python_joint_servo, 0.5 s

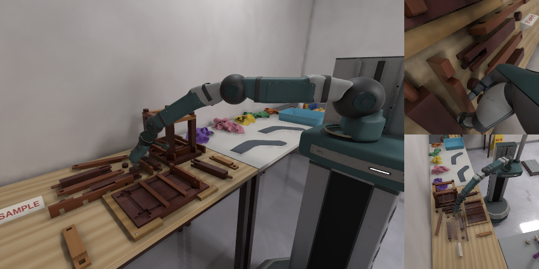R joints 56 82 40 24 -74, 468 -660 835, -30 -59 -75, 93 0 -38, 15, tips 15 25 124, 15 68 125, 6 44 74. Torso joints 701. Base. Camera 723 187 1267, -55 -76 -33, -81 59 0
arm.servo_j([0.980, 1.426, 0.697, 0.420, -1.298])
arm.gripper.move(0.015)
arm.move_thumb(0.015, 0.025, 0.124)
arm.move_index(0.015, 0.068, 0.125)
arm.move_middle(0.006, 0.044, 0.074)
torso.move(0.701)
base.move(0.000, 0.000, 0.000)

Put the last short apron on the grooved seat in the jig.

arm.servo_j([0.980, 1.433, 0.689, 0.419, -1.299])
arm.gripper.move(0.002)
arm.move_thumb(0.015, 0.036, 0.124)
arm.move_index(0.016, 0.057, 0.125)
arm.move_middle(0.006, 0.043, 0.073)
